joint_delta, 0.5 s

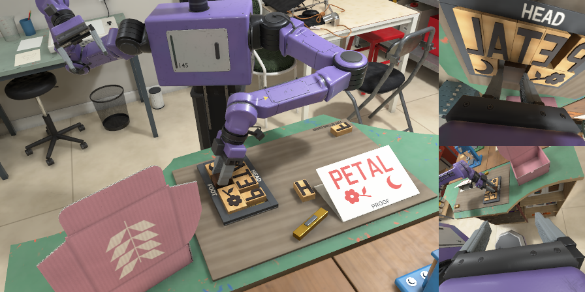R joints 153 120 83 142 -16 -115 -131, 294 -298 319, 50 55 -67, 58 -79 -22, 94. L joints 78 51 96 111 -75 -80 21, 499 106 51, 17 -33 -93, 88 47 0, 37. Torso joints 726. Base. Camera 1216 276 738, -77 -17 -62, -15 98 -10

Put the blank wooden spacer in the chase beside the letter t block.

L490499492497482516493491 B500500500
